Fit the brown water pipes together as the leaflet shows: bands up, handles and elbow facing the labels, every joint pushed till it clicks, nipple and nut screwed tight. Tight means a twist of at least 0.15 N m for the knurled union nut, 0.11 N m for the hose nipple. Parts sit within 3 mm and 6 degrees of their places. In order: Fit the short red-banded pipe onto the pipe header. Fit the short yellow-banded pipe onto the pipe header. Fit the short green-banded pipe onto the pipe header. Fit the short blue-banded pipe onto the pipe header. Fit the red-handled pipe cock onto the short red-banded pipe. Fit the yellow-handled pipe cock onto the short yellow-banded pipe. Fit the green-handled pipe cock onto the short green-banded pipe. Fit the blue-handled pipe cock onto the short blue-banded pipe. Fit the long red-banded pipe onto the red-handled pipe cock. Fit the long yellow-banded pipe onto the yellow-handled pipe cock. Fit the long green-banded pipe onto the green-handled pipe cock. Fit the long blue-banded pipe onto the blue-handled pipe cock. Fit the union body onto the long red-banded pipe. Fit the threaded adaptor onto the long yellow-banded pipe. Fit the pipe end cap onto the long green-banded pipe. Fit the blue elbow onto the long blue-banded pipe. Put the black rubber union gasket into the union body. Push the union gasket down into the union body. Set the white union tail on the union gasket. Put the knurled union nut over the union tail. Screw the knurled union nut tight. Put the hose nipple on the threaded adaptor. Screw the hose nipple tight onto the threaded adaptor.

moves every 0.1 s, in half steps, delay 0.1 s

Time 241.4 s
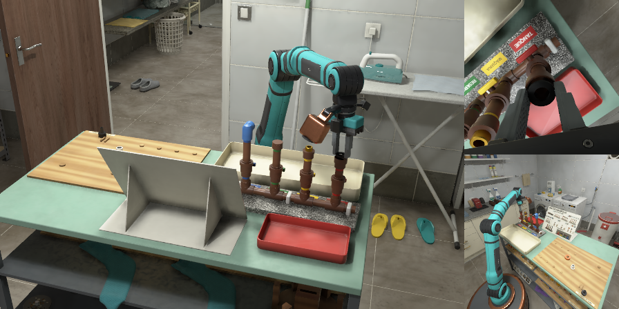C527 R586683606505600495571493430031

hold
hold
R501498502500500500517
hold
hold
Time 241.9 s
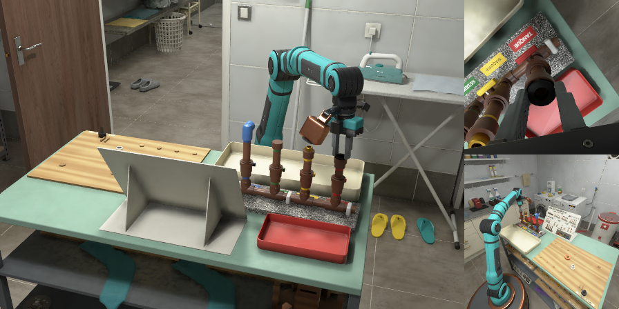C527 R586683605505600495571493430048

hold
R497486506
R492472511
R473458526
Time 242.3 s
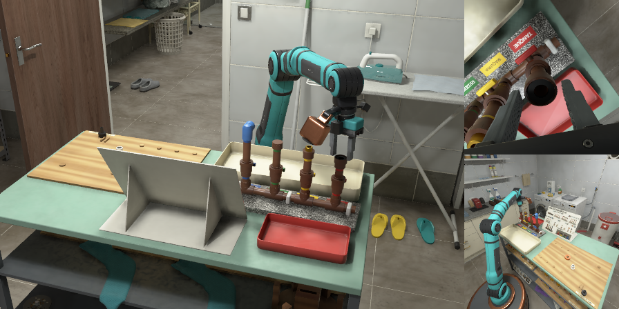C527 R586683606505600495571493430048

R446450548
R416456573
R398466590
R386476598
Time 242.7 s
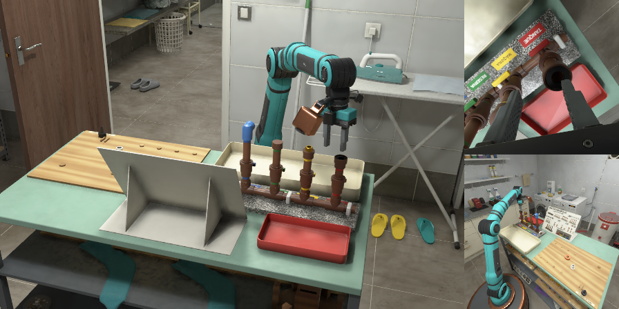C527 R577676613505600494571493430048

R383484600502500504500
R378490600505500504497
R376496599
R374502595505500504500
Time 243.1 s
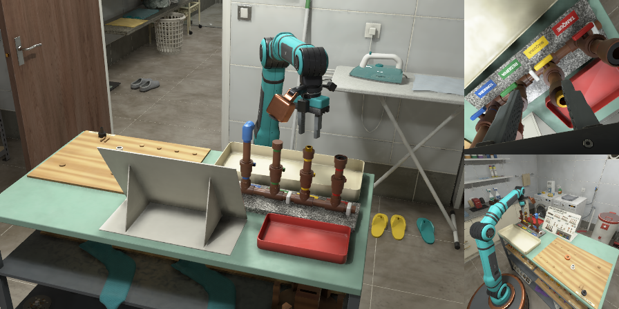C527 R558674628504600495571494430045

R372506592505500506500
R372512587505500506500
R370520584505498506500
R368526580505498504500
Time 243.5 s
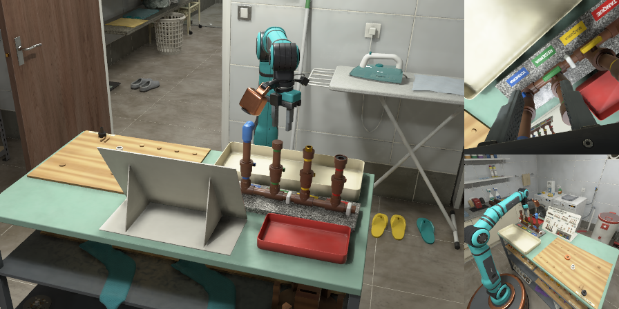C527 R538676642502600498571497430045

R366530577
R366534572502500504500
R365538570
R366542568
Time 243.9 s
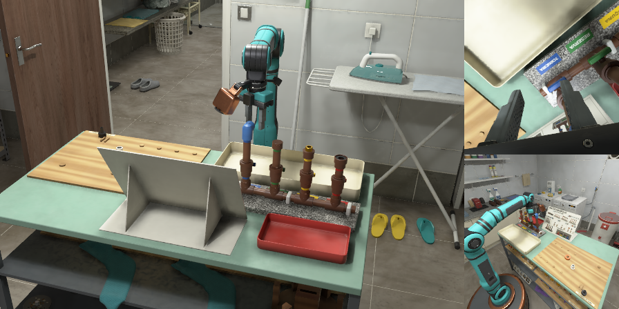C527 R517681654501600500572499430045

R365544566
R366546563
R365546561
R364548560
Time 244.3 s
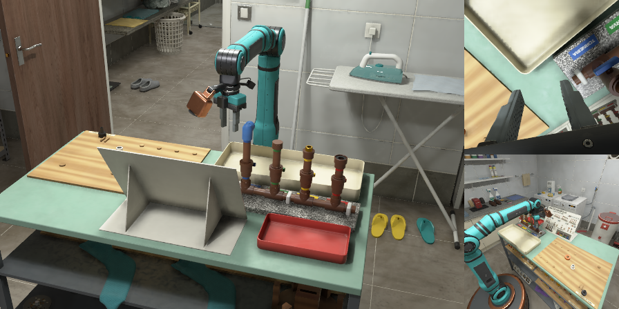C527 R496688664501600500572499430045

R364548560
R364548560
R364548560
R362546561
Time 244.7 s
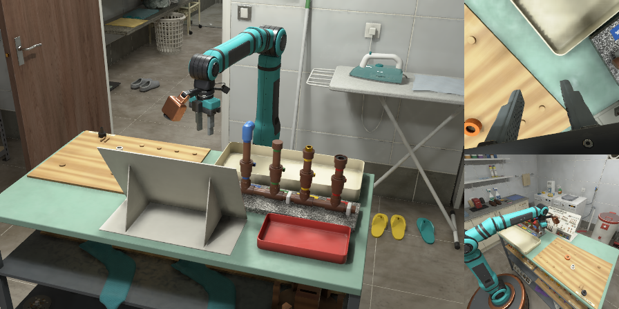C527 R474696673501600500572499430045

R362544561
R362544559
R362542561
R362540559
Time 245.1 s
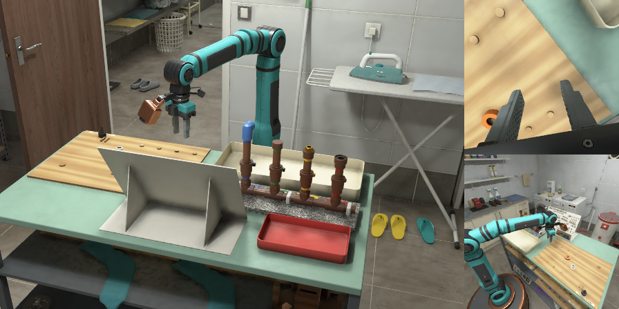C527 R453703682501600500572499430045

R362540559
R360538560
R360536560
R360536560
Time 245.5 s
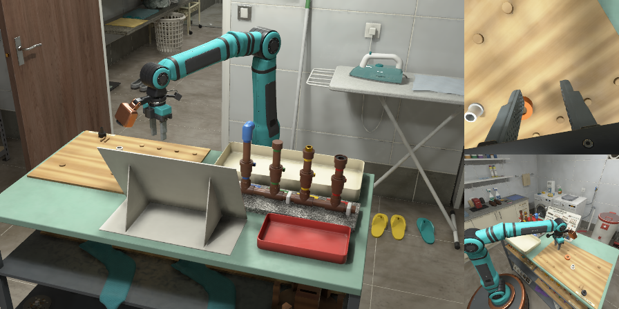C527 R431710691501600500572499430045

R359534558
R362538556
R369542552
R391544546
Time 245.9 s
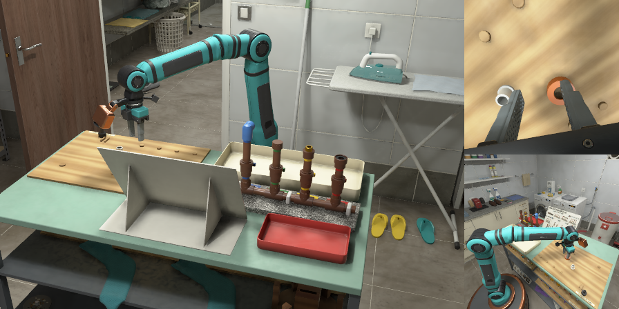C527 R409716700501600499572499430045

R421544535
R452536521
R478520509
hold
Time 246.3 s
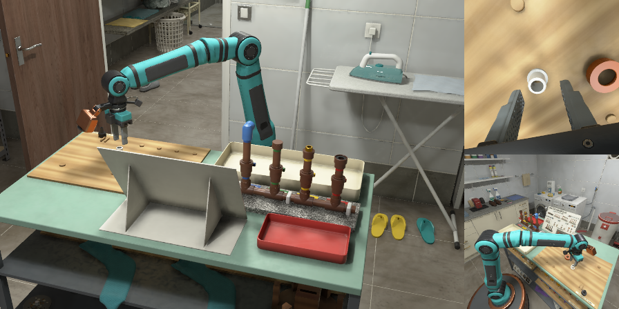C527 R396723706500600500572499430045

hold
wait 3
R502498499
R503498496
hold
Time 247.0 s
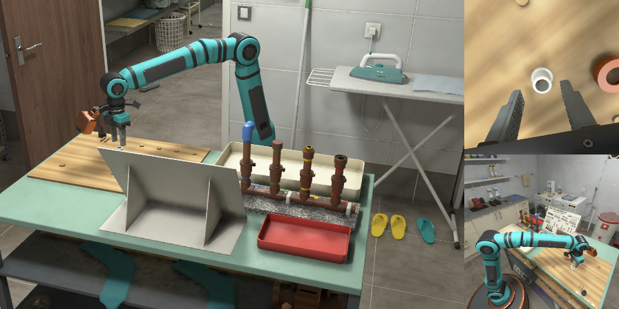C527 R395723706500600500572500430045

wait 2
R503498501
hold
R503500501
R503514501
R504532503
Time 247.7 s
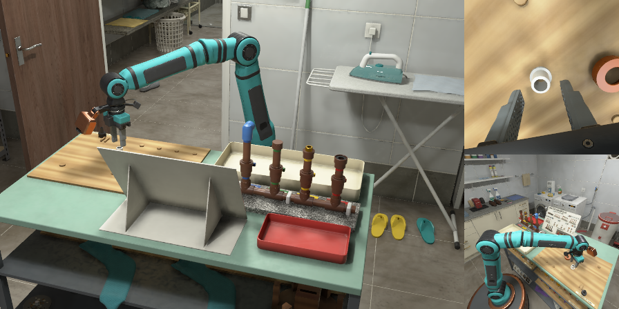C527 R395724705500600500572500430045

R502548504
R502552504
R501538502
R503520501
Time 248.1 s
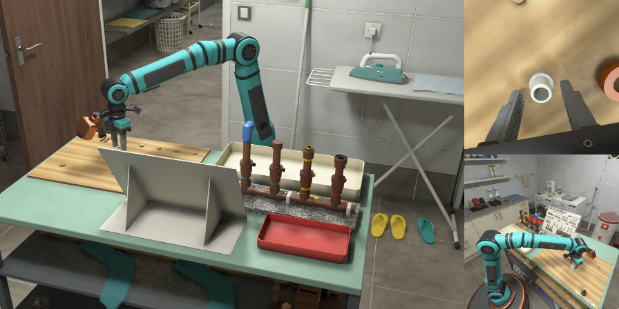C527 R395731706500600500572500430045

hold
R503498501500500500460
R502498499500500500460
R502498499500500500463
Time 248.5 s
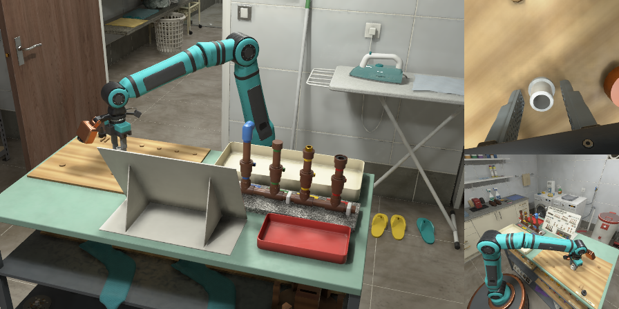C527 R395733706500600500572500430026

hold
R503496501
R506482499
R513464495
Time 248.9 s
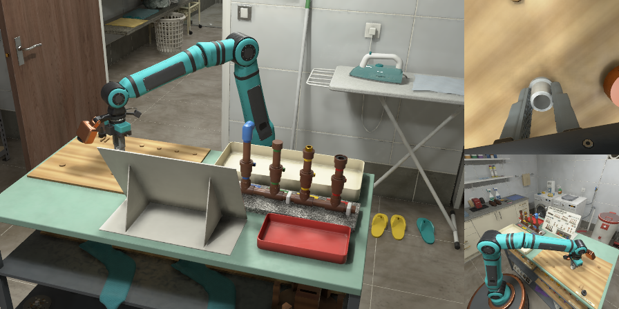C527 R396733706500600500572500430023

R539446484
R567434472
R598436458
R616440450
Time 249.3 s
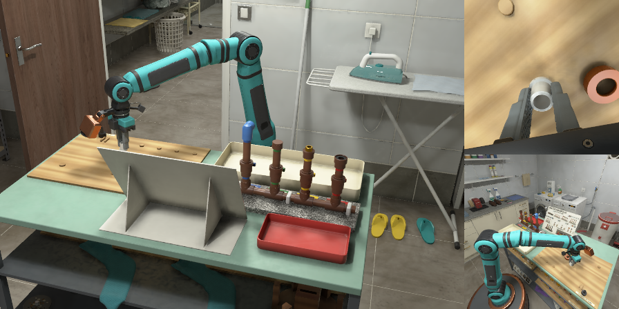C527 R404724702500600500572500430023

R628448447
R631450445
R630452443
R632452442
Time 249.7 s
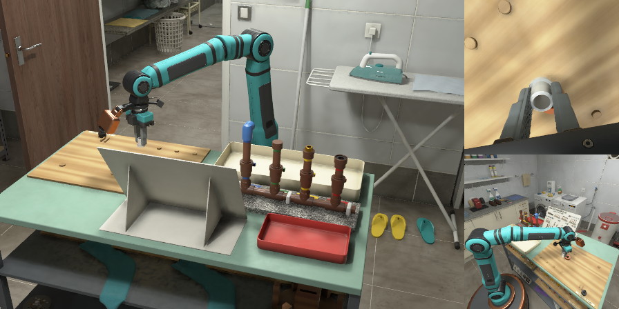C527 R424716693499600500572501430023

R630452443
R632450442
R630450443
R630448443
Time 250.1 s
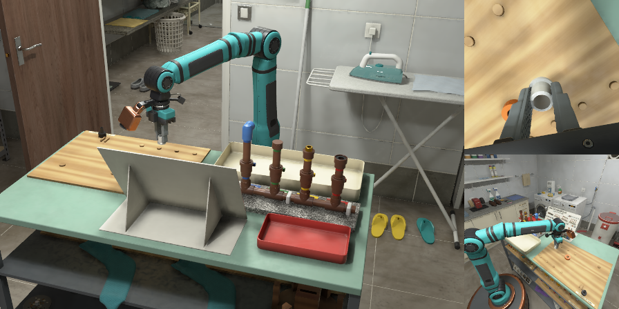C527 R444708684499600500572501430023

R630448443
R630446443
R628446442
R628446442
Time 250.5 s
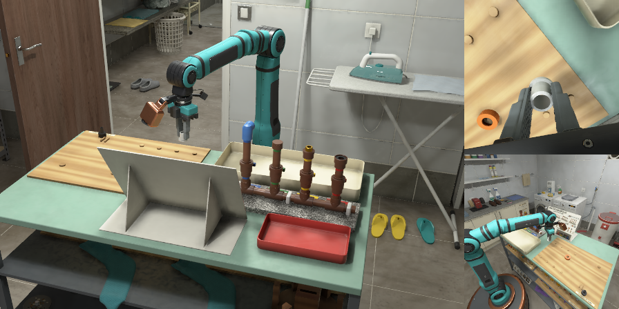C527 R465700675499600500572501430023

R628446442
R628444442
R628444442
R627444440
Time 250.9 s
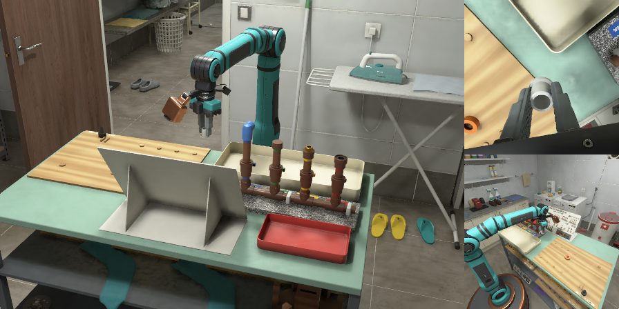C527 R485692666499600500572501430023

R627444440
R627446440
R627448440
R628450438
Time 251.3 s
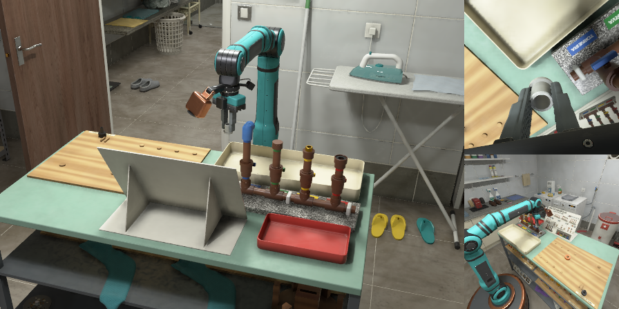C527 R505684656499600500572501430023

R627452436
R628456433
R627458431
R628462429
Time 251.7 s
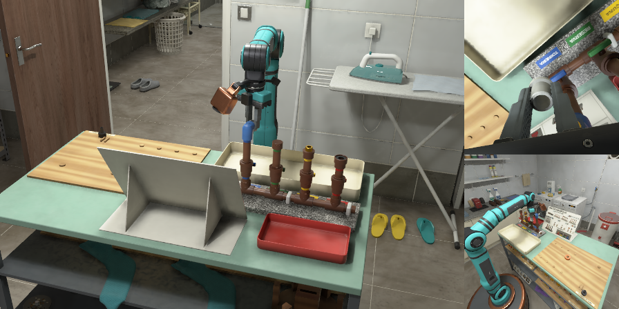C527 R525677646499600500572501430023

R627466427
R628472426
R627478423
R626482421
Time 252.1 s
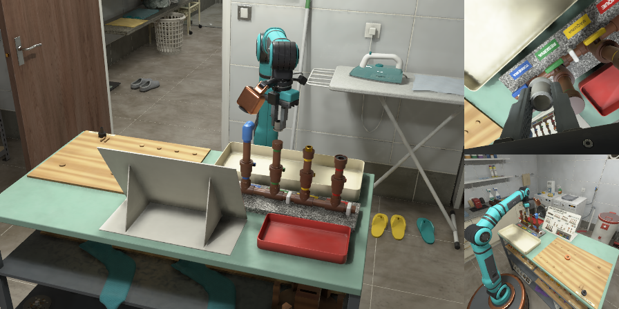C527 R545672634499600500572501430023

R624488417
R622492418
R621496416
R621500416
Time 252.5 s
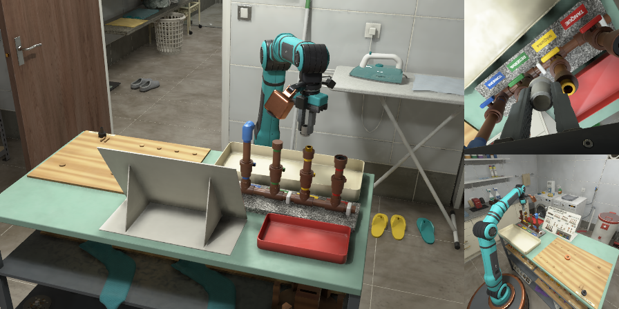C527 R565671620499600500572501430023

R616506419
R608516426
R584524445
R557530463
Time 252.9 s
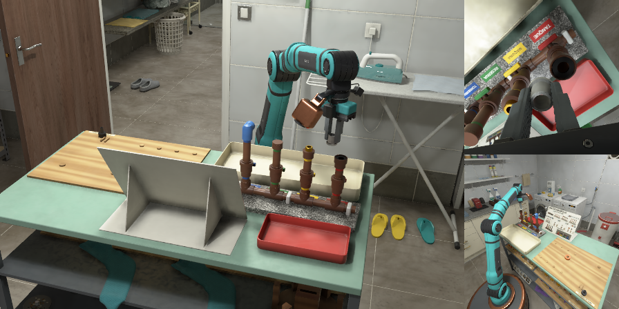C527 R582673608500600500572500430023

R532524483
hold
hold
R501498502
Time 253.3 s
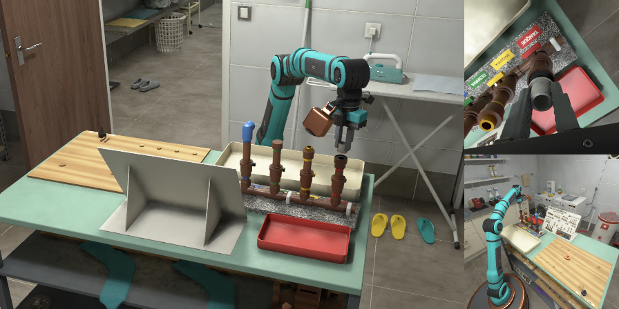C527 R586676605500600500572500430023

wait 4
R498496505
hold
hold
R498496505
hold
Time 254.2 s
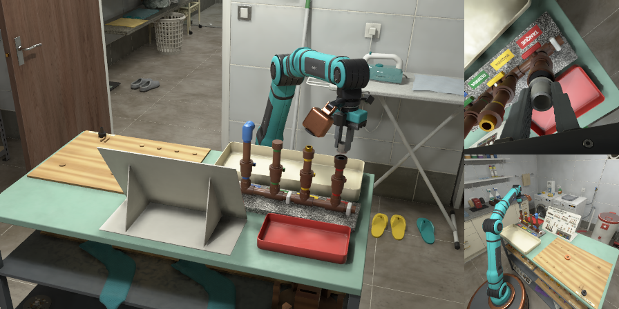C527 R586676606500600500572500430023

hold
R500508504
R500518504
R502524504
R502522504
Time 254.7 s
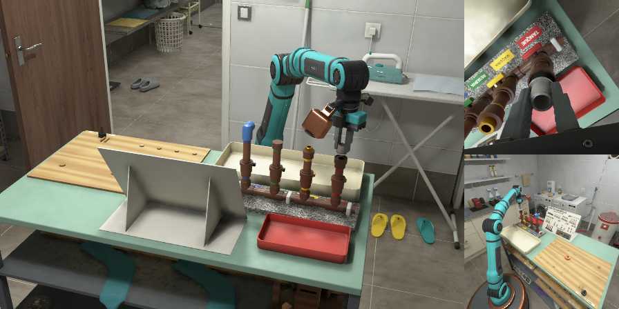C527 R586679606500600500572500430023

R500518504
R500516504
hold
hold
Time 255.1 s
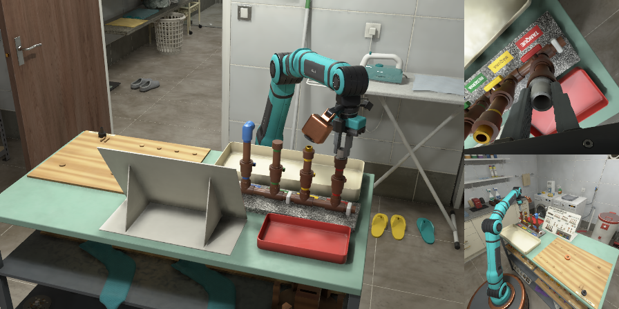C527 R586682606500600500572500430023

hold
R499500503500500500517
hold
hold
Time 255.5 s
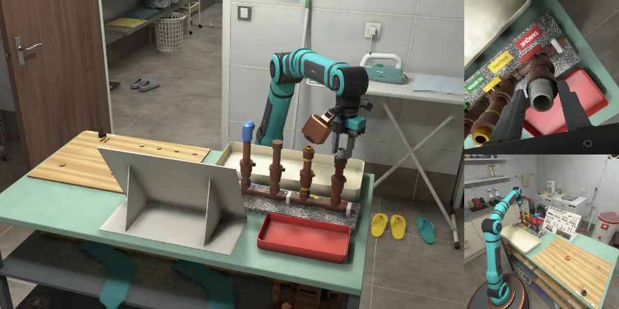C527 R586682606500600500572500430040

hold
R502492504
R502478504
R500456504
R491426509500498500500
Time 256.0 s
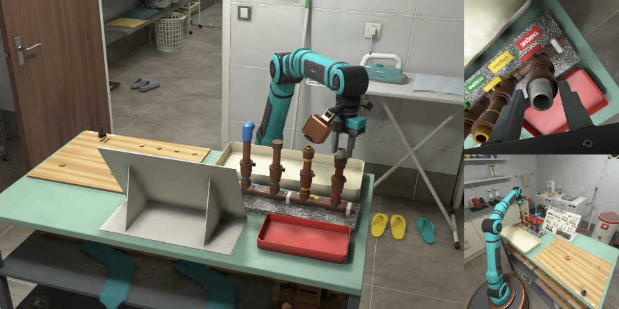C527 R586680606500600500572500430040

R478402518500494500500
R449404540500486500500
R421422561500478500504
R397454579500476500500
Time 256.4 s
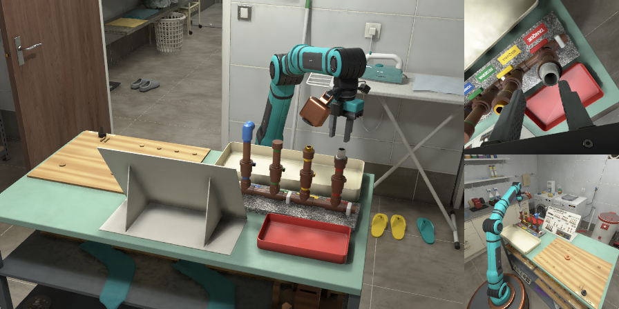C527 R580666610500600500576500435044

R385482587500476500507
R380506590500478500500
R379518588500478500506
R378522586498478501500
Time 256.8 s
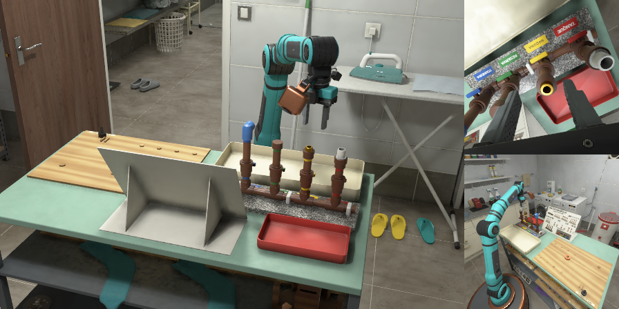C527 R561665623501600500584500445057

R376524583498478501506
R374524579499478503500
R373524577501480502503
R372526574501480502500
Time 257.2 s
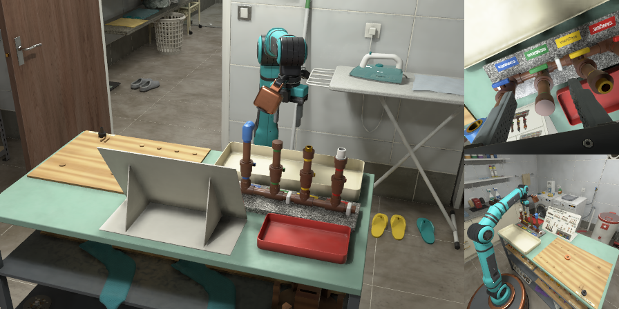C527 R541670636500600500590500456066

R370526570500480500500
R366526568498480501500
R365524566498480501500
R366524563499480503500
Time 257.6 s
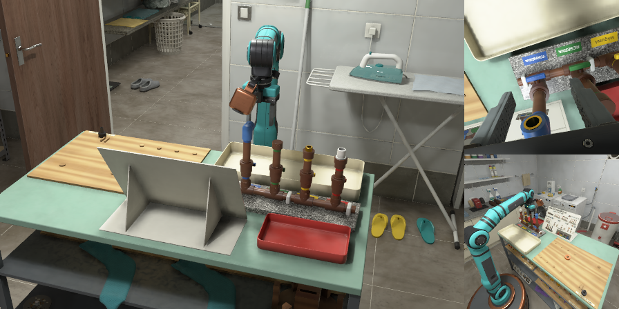C527 R520674646501600500594499466066

R364526560501480502500
R363530558501478502500
R364534555501478502500
R364538555499478503500
